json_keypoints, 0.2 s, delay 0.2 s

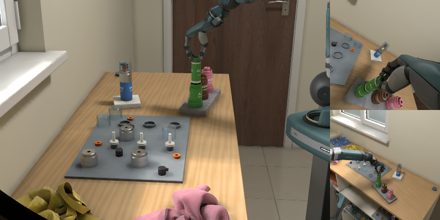R 323 -375 1009, 0 0 -100, 55 -84 0, 14, tips 15 32 124, 24 60 125, 6 62 125. Base. Camera 1145 991 1411, -42 -83 -35, -89 46 -1
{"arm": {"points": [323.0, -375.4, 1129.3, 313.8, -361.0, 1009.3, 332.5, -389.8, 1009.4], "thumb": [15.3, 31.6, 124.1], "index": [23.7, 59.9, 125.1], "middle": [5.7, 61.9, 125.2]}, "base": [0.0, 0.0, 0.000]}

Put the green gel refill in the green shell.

{"arm": {"points": [323.7, -376.0, 1121.1, 318.3, -367.6, 1001.1, 329.2, -384.4, 1001.1], "thumb": [15.9, 50.0, 118.1], "index": [22.1, 51.4, 122.2], "middle": [5.3, 52.7, 121.0]}, "base": [0.1, 0.0, 0.000]}
